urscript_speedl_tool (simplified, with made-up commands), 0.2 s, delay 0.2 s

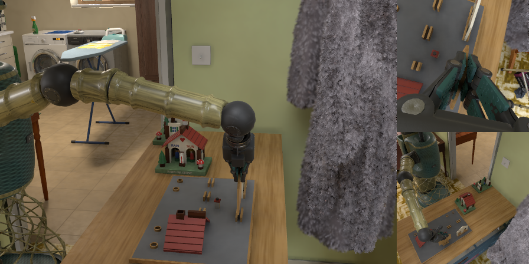R 107 514 1125, 8 85 52, 99 0 -16, 5. Camera 1469, -1 33 94, 100 2 0

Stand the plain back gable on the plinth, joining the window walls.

speedl(in_tool([0.083, -0.004, -0.121, 0.00, 0.00, 0.00]), a=5)
rq_move(255)
